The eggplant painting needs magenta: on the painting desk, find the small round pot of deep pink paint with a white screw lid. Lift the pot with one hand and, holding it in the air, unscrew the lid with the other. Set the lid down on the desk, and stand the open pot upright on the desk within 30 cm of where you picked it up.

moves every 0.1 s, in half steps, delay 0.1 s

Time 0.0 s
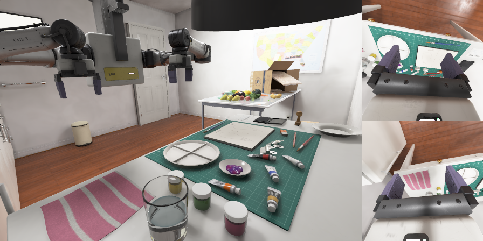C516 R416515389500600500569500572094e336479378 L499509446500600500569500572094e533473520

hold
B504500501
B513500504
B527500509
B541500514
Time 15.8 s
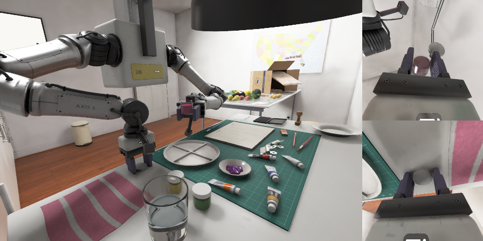C516 R464572366500600500427500432049e394499333 L502531373476500403597500476039e549536491

hold
hold
R500476500
R502450500500502500500
R508424500500516500500e496466492
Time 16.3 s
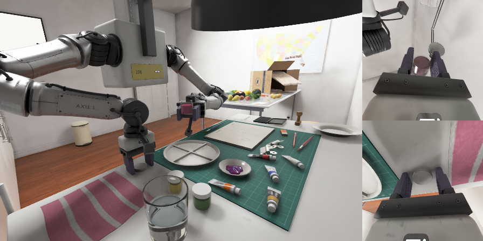C516 R464570366500600500427500432056e394498333 L502531373476500403597500476039e549536491

R514412502500530500500
R524406506500538500500
R532410509500540500500
R540412511500540500500
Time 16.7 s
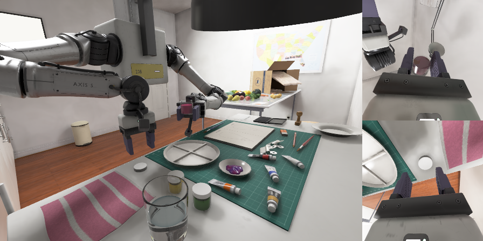C516 R467553367500600500416500445056e394492332 L502531373476500403597500476039e549536491

R544414509500540500500
R546414509500540500500
R546414509500540500500
R548416511500540500500e564474489
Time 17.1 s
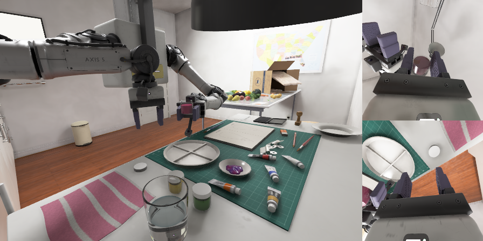C516 R475535369501600500404501471056e404489330 L502531373476500403597500476039e549536491

R552420513500540500500
R564432515500540500500
R576450517500540500500
R584482521502540500500
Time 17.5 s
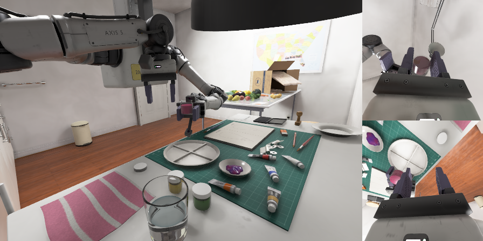C516 R486519372501600500400501499056e418484328 L502531373476500403597500476039e549536491

R582510521500538500500
R558532513500524500500
R528542506
R508540500
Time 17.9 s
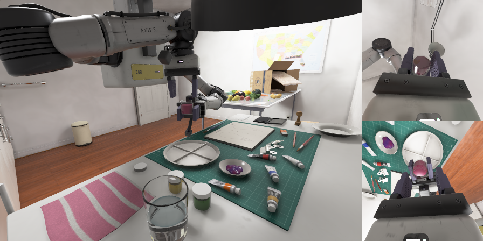C516 R502519376500600500403500524056e435486330 L502531373476500403597500476039e549537491

R500530500
R500514500
R500506500
hold
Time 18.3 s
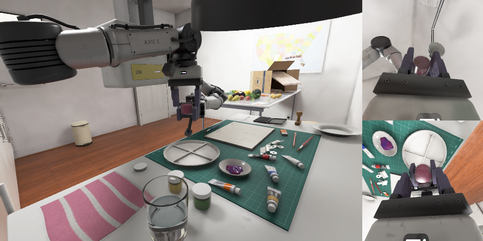C516 R503525376500600500403500524056e435489331 L502531373476500403597500476039e549536491

R498500500500500500460
R500500500500500500460
R500500500500500500460
hold
hold
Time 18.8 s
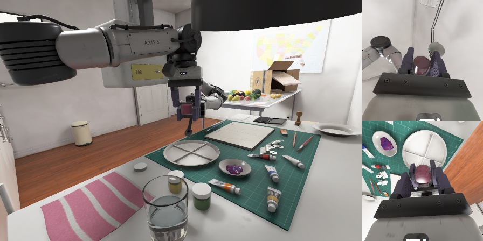C516 R503525376501600500403501524056e435489331 L502531373476500403597500476039e549536491

R500500500500500500460
R500500500500500500460
hold
hold
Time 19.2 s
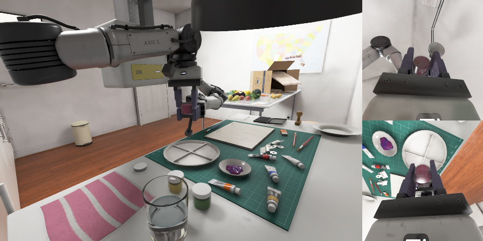C516 R503525376500600500403500524036e435489331 L502531373476500403597500476039e549536491

hold
hold
hold
L500500500500500500526
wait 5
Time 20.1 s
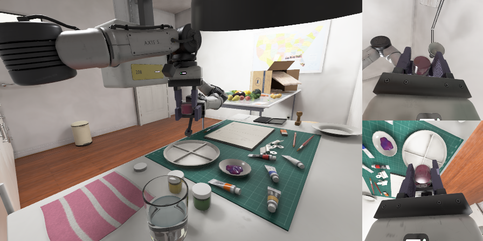C516 R503525376501600500403501524036e435489331 L502531373476500403597500476055e549536491

hold
hold
R498500492 L504500514
R494500480 L511500538
R485506468500502500500 L517490566e525492562
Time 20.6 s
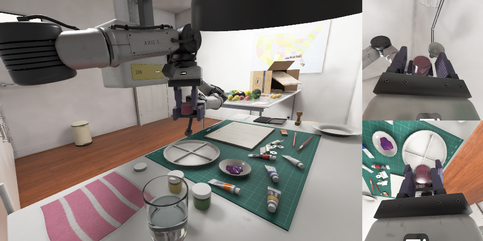C516 R503525375500600500403500524036e435489331 L502531374476500403597500476065e550537492

R475516460500504500500 L521476586e537480575
R461534453500506500500 L521464586e541470573
R443552451500506500500 L517458568e537468557
R431566451500506500500 L511464542e525474534
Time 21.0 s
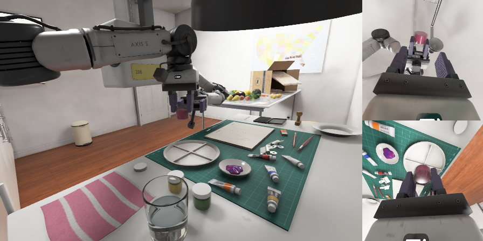C516 R498528367501600500404501527036e426490329 L506527389476501403597500476065e556533506

R425572451500506500500 L504482518e512488516
R431578457500508500500 L500496504e502498504
R441586463500508500500 Le498500500
R456588473500506500500
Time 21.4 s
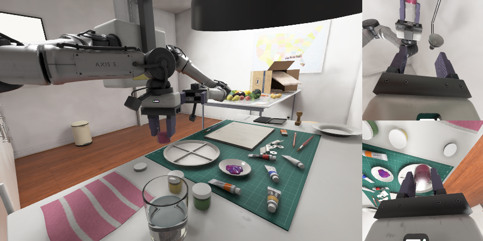C516 R484543358501600500405500531036e407492330 L508522395476501403597500476065e560530510

R474584484498506500500
R488572492498506500500
R496554498500506500500
R500538500500506500500
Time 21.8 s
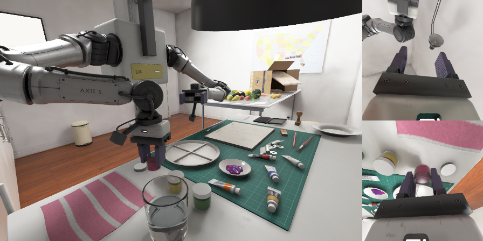C516 R478560354500600500406501535036e401496332 L508522395476500403597500476065e559530510

R500524500
R500516500
hold
hold
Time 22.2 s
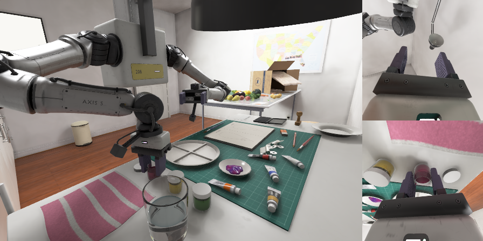C516 R477566354500600500407501538036e401499332 L508522395476500403597500476065e559530510

hold
R500502500500500500518
hold
hold
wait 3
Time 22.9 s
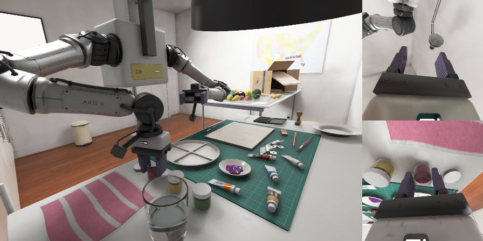C516 R477567354500600500407500538045e401499332 L508522395476500403597500476065e559530510

hold
hold
R500486500
R500464500
R500434500
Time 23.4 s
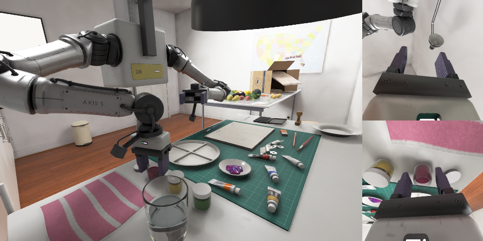C516 R477566354500600500407500538054e401499332 L508522395476500403597500476065e559530510

R502408498
R500396500e494458492
R500398500e496456492
R500424500
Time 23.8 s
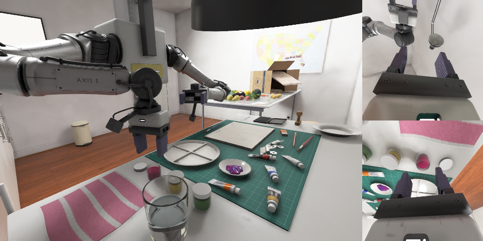C516 R478549354501600500407501538054e400492331 L508522395476500403597500476065e559530510

R500462500
hold
hold
hold
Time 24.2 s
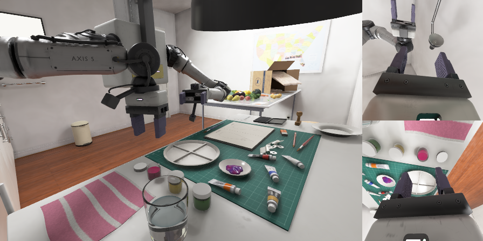C516 R477539354500600500407501538054e399488330 L508522395476500403597500476065e559530510

hold
hold
hold
hold
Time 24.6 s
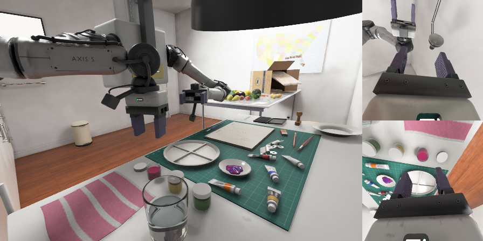C516 R477539354500600500407500538054e399488330 L508522395476500403597500476065e559530510

hold
hold
hold
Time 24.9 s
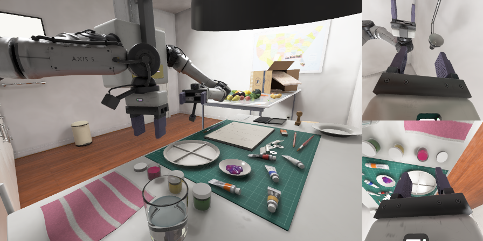C516 R477539354500600500407500538054e399488330 L508522395476500403597500476065e559530510

hold
hold
hold
hold
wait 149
done
